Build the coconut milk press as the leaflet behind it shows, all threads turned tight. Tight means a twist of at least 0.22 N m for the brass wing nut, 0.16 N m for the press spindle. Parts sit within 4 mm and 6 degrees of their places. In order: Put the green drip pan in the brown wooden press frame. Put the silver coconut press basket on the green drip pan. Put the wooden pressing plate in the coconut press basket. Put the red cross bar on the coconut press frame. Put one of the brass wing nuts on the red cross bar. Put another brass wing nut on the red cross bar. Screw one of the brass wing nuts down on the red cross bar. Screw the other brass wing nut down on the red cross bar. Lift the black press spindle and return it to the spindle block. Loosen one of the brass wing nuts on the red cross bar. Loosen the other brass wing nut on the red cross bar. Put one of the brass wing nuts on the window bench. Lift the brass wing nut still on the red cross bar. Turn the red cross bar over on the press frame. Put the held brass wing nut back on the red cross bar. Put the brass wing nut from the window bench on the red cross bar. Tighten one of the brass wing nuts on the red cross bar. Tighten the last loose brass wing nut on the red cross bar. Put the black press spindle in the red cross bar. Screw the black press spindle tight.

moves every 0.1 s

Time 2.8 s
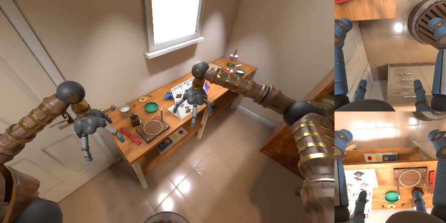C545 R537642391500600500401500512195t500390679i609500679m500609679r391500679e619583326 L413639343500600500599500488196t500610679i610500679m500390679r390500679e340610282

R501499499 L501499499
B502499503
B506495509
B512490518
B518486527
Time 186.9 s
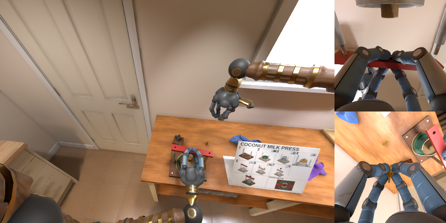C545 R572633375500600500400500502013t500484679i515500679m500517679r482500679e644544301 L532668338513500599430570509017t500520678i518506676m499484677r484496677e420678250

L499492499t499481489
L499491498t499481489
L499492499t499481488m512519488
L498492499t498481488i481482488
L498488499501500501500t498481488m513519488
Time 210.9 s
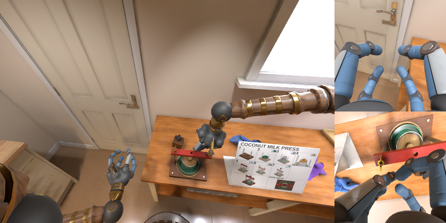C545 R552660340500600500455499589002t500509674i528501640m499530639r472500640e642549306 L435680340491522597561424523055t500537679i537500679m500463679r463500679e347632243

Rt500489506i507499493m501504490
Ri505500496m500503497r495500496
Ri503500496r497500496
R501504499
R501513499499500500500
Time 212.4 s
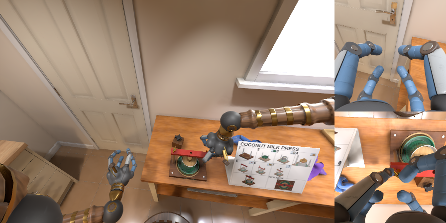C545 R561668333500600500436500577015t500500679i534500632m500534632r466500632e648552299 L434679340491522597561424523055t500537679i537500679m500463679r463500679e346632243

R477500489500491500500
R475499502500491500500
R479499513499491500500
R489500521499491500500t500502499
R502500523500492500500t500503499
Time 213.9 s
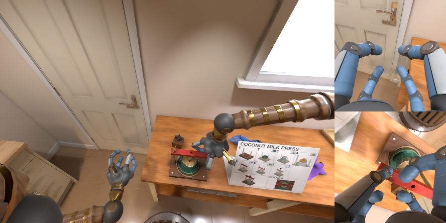C545 R554669333500600500406500535019t500496681i534500632m500534632r466500632e642549306 L434680340490522597561424523055t500537679i537500679m500463679r463500679e347632243

R487500520499491500500t500503498e486503516
R498499523500492500500t500504498
R512499522501492500500t500504498
R522500514501491501500
R527500502500491501500
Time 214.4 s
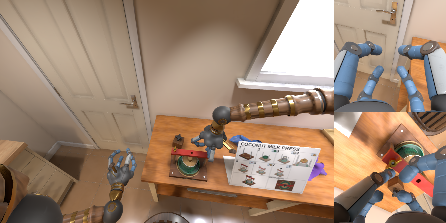C545 R557668342500600499402500519011t500504677i534500632m500534632r466500632e641549307 L435679340491522597561424523055t500537679i537500679m500463679r463500679e347632242

R525500490500492500500t500497502e514493482
R517501479501492500500t500496502e510492485
R504500475501491500500t500495502
R491499476500491500500t500496502
R482500484500492500500
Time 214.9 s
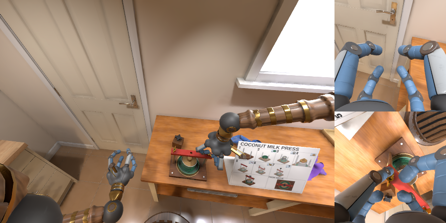C545 R559669332500600500400500502018t500497680i534500632m500534632r466500632e645547302 L434679340491522597561424523055t500537679i537500679m500463679r463500679e346632243

R476500495500492499500
R477500507499491500500t500503499
R483500518499491500500
R495499523500492500500t500505497e489499511
R508499524501492501500t500502499e498496500
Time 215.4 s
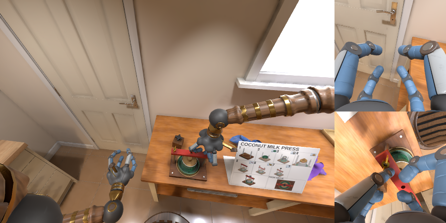C545 R552669339501600499401500486012t500502677i534500632m500534632r466500632e638548310 L435680340491522597561424523055t500537679i537500679m500463679r463500679e347632243

R519500517501491501500t500500499
R526500505500491500500t500497501
R525500493501492500500t500496502
R519500482501492500500t500496502
R507500476500491500500t500497502
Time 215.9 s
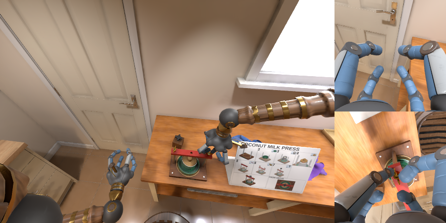C545 R562669337500600500405500469015t500500678i534500632m500534632r466500632e644545302 L434679340491522597561424523055t500537679i537500679m500463679r463500679e346632242

R494500475500491500500t500498502e498497501
R490500481500494500500
R493499491500497500500
hold
Rt500504497
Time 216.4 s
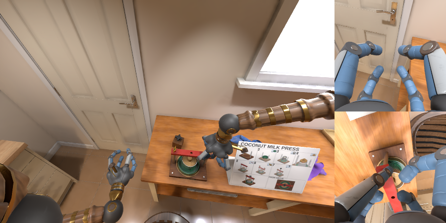C545 R560669331500600500408500461018t500497681i534500632m500534632r466500632e644544303 L435680340491522597561424523055t500537679i537500679m500463679r463500679e347632243

Rt500505497
R493500499500498500500t500503498
R482500500500495500500t500502498
R477499506500492500500t500502498
R481499515500491500500t500503498
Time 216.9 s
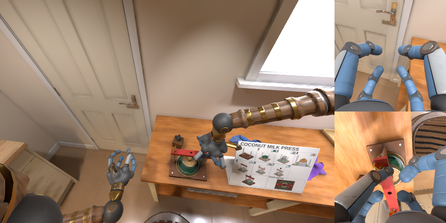C545 R553669333500600499412500453016t500499678i534500632m500534632r466500632e640546308 L434679340490522597561424523055t500537679i537500679m500463679r463500679e346632243

R491499522500491500500
R504500525500491500500t500503499e496497504
R515500520500497500500e503496496
R519500510501508500500t500498501e508499491
R518500502501515500500t500495503e512500488
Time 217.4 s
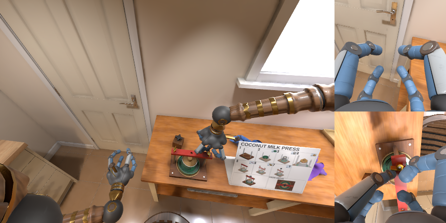C545 R557669342500600499412500453009t500506675i534500632m500534632r466500632e639545309 L435680340491522597561424523055t500537679i537500679m500463679r463500679e347632242

R516500496500517500500t500494504e510501489
R513500492500518500500e510500489
R512500489500518499500t500490506
R511500486500517499500t500491505
R509500483500517500500
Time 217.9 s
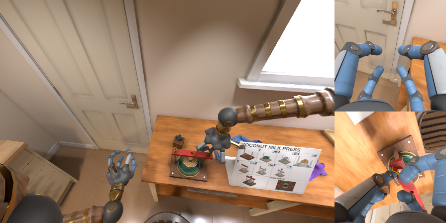C545 R562669340500600500401500485008t500507675i534500632m500534632r466500632e644545302 L435680340491522597561424523055t500537679i537500679m500463679r463500679e347632241

R507500482499517500500t500490506
R506500482499517499500t500488506e503501497
R503501486499513499500t500489506
R502501487t500484507
Rt500487507
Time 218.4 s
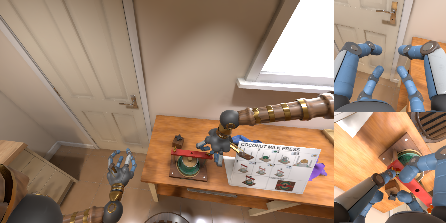C545 R562669337500600501400500507011t500504677i534500632m500534632r466500632e645546300 L435680339491522597561424523055t500537679i537500679m500463679r463500679e347632241

R503501488t500488506
Rt500485507
R504501487t500486506
R504501486t500484507
R503501486
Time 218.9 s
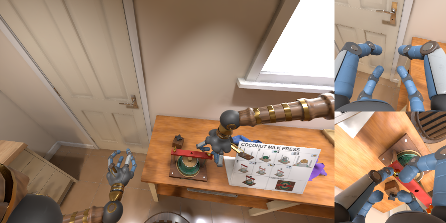C545 R562669336500600501400500507018t500496680i534500632m500534632r466500632e645546300 L435680339491522597561424523055t500537679i537500679m500463679r463500679e347632241

hold
Rt500498501
Rt500507497
Rt500510496
Rt500510496
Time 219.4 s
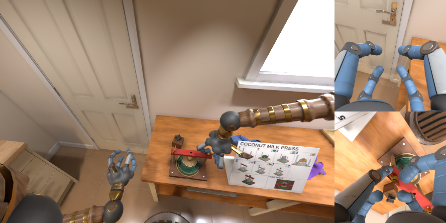C545 R562669335500600499400500507020t500494681i534500632m500534632r466500632e645547301 L435680340491522597561424523055t500537679i537500679m500463679r463500679e347632243

hold
R499500500t500506497
R498500501t500506497
Rt500506497
Rt500508496
hold
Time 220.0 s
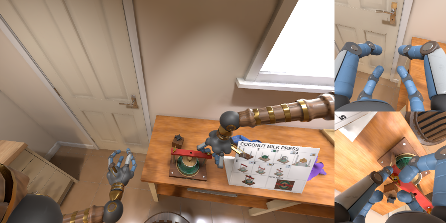C545 R563670335501600499400501507018t500496681i534500632m500534632r466500632e645547302 L434680340491522597561424523055t500537679i537500679m500463679r463500679e346632243

hold
R498499501
R499499501t500508495
R499499502
R499497502t500509495
R498491501t500509494
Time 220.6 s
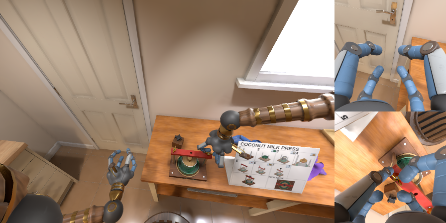C545 R563669336501600499400501507017t500498680i534500632m500534632r466500632e645547301 L434680340491522597561424523055t500537679i537500679m500463679r463500679e346632243

R498484500
R497481500t500510494
R497482499501500501500t500509495e498487496
R499489498t500497502
Rt500493504
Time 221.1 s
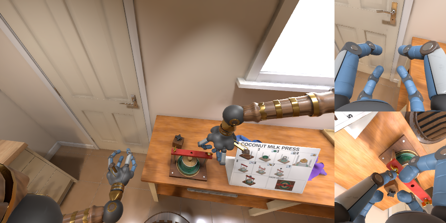C545 R563661336500600500400500506009t500506675i534500632m500534632r466500632e646540299 L435679340491522597561424523055t500537679i537500679m500463679r463500679e347632243

hold
Rt500496503
hold
hold
hold
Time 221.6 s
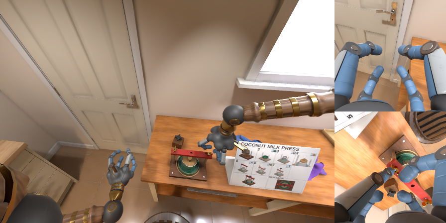C545 R563661336500600500400500507015t500500679i534500632m500534632r466500632e646540298 L434679340491522597561424523055t500537679i537500679m500463679r463500679e346632243

R501499497
R501499497
hold
hold
R498501504
R496503509
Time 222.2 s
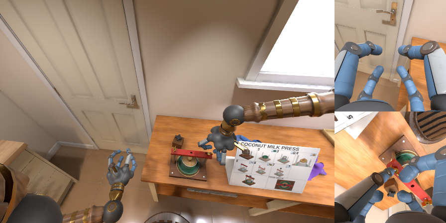C545 R563662336500600500400500507015t500500679i534500632m500534632r466500632e646541299 L434679340491522597561424523055t500537679i537500679m500463679r463500679e346632243

R495504511
R495505511
R496509507
R498512503
R500512500
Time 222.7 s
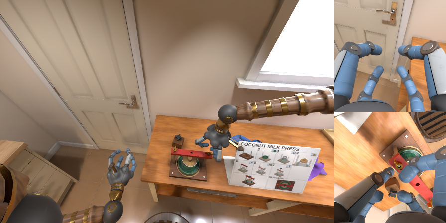C545 R560666341500600500400500506015t500500679i534500632m500534632r466500632e643546303 L435679340491522597561424523055t500537679i537500679m500463679r463500679e347632242

R500510498
R500506499e497502504
Re497499503
hold
R500499498500501500500
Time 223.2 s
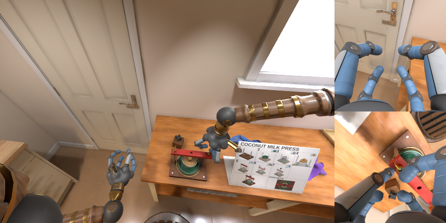C545 R560669341500600500400500506015t500500679i534500632m500534632r466500632e643547304 L435680340491522597561424523055t500537679i537500679m500463679r463500679e347632243

hold
hold
hold
R502499497
R504499496
R504500495
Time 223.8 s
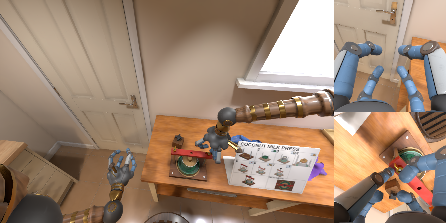C545 R561669341500600500400500507015t500500679i534500632m500534632r466500632e644547303 L435680340491522597561424523055t500537679i537500679m500463679r463500679e347632242

R504500494
R503499494
R503499494
R502500494
R501500493
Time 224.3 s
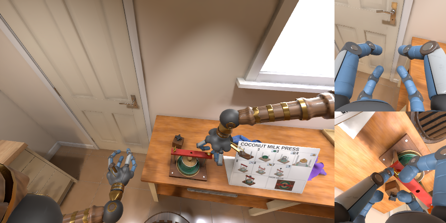C545 R563669338500600500400500507015t500500679i534500632m500534632r466500632e645547302 L434680340491522597561424523055t500537679i537500679m500463679r463500679e347632243

R500499493t500499500
R500499491
R501499499
hold
hold
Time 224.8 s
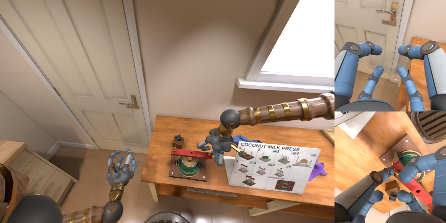C545 R563669338500600500400500507015t500499679i534500632m500534632r466500632e646547301 L434680340491522597561424523055t500537679i537500679m500463679r463500679e347632242

R500500498
Rt500501500
hold
R500500498500506500500
R499500498500517499500t500501499
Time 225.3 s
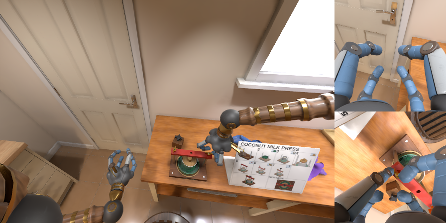C545 R563669338500600500401500511015t500499679i534500632m500534632r466500632e646547301 L434680340491522597561424523055t500537679i537500679m500463679r463500679e347632242

R498500498500523499500t500500499
R498500499500524500500t500501499e499505502
R498500498500518500500
R497499495t500503499
R496499493
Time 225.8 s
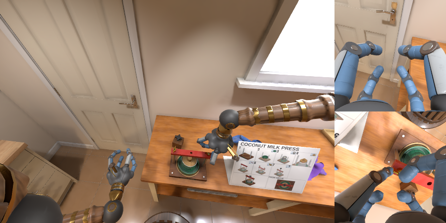C545 R563669337501600500410501543017t500498680i534500632m500534632r466500632e646549301 L434679340491522597561424523055t500537679i537500679m500463679r463500679e346632242

R496500491t500504498
R495500490
R494499490t500504498
R494499490499500501500t500504498
hold
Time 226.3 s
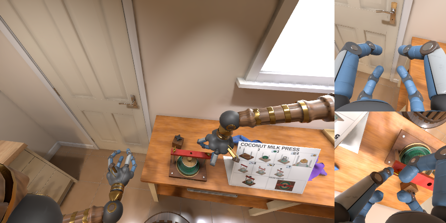C545 R563669336501600501410501544016t500499679i534500632m500534632r466500632e646549300 L434679339491522597561425523055t500537679i537500679m500463679r463500679e346632241

Rt500504497
hold
hold
R495499497t500508496
R496500499t500507496
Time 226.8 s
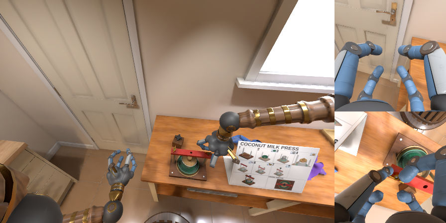C545 R562669334501600499410501544017t500497680i534500632m500534632r466500632e646549301 L434679340491522597561424523055t500537679i537500679m500463679r463500679e346632243

R497500500t500507496
Rt500506497
hold
hold
R500498498t500504498
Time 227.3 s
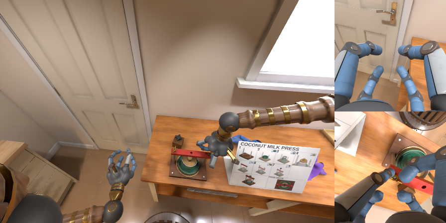C545 R561669333501600499410501544013t500502678i534500632m500534632r466500632e646550301 L435679340491522597561424523055t500537679i537500679m500463679r463500679e346632243

R500496496t500503498
R500490497
R500483499t500498501
R496476500500496500500t500496502e496481499
R489471500500491500500t500496502e492478503
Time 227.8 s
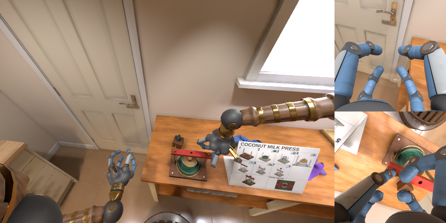C545 R560662333501600500409501541012t500503677i534500632m500534632r466500632e646544299 L434680340491522597561424523055t500537679i537500679m500463679r463500679e346632243

R476469504500485500500e484480513
R463471507500480500500e475486524
R452481510500479500500e467495535
R447492512500479500500e461503541
R445501512500480500500e456511543
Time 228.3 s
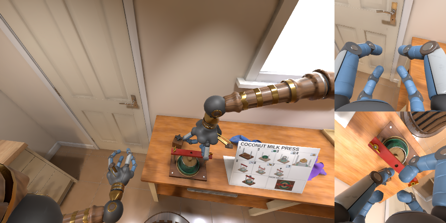C545 R539650338501600500400501507014t500500678i534500632m500534632r466500632e631538314 L435680340490522597561424523055t500537679i537500679m500463679r463500679e347632243

R444507511500482501500e454516541
R445511510500484501500e454517537
R449513509500484500500e452518533
R456513507500486501500e460518525
R465512506501489501500
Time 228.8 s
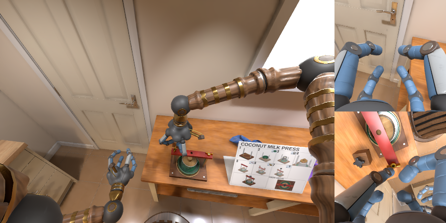C545 R512656344501600499403501477014t500500678i534500632m500534632r466500632e606547334 L435680340490522597561424523055t500537679i537500679m500463679r463500679e347632242

R478511504501492501500
R489509502501494501500
R496504500
hold
R501499499
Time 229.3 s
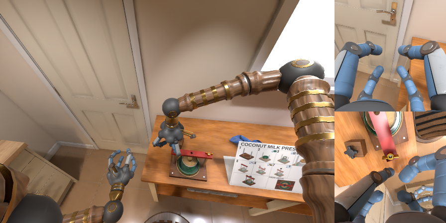C545 R503660346501600499406500466014t500500678i534500632m500534632r466500632e599551337 L435680340491522597561424523055t500537679i537500679m500463679r463500679e347632242

hold
hold
hold
hold
R502499499
hold
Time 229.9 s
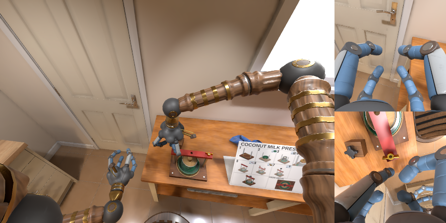C545 R503660346500600500406500466014t500500678i534500632m500534632r466500632e599551337 L435680340491522597561424523055t500537679i537500679m500463679r463500679e347632242

hold
hold
R501509499
R501517499
R501517499e496510503
R503513500e500507501
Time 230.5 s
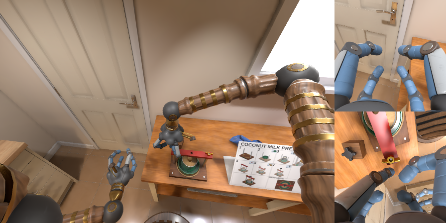C545 R503666346501600499406500466014t500500678i534500632m500534632r466500632e598555338 L435680340491522597561424523055t500537679i537500679m500463679r463500679e347632242

R511507505e509504497
R520502508500499501500e518501493
R524499502500498501500e521496491
R525500491501498500500t500498501
R517500480501498500500
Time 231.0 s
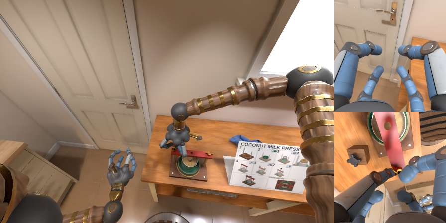C545 R513668347500600500407500464013t500502677i534500632m500534632r466500632e607554334 L435679340491522597561424523055t500537679i537500679m500463679r463500679e347632242

R505499475500498500500t500498502
R493499476t500499501
R482500482500499499500e483501509
R477500494500498500500t500499500e475502511
R476500505499498500500t500502499
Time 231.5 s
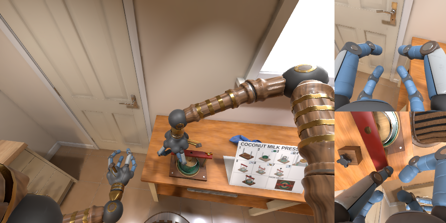C545 R508669338500600500408500461019t500496681i534500632m500534632r466500632e602555337 L435680340490522597561424523055t500537679i537500679m500463679r463500679e347632242

R484500516499498500500t500504498
R494500524t500505498
R507499524501499501500
R519500519501498501500t500499500e516497493
R525500506t500495502e520495491
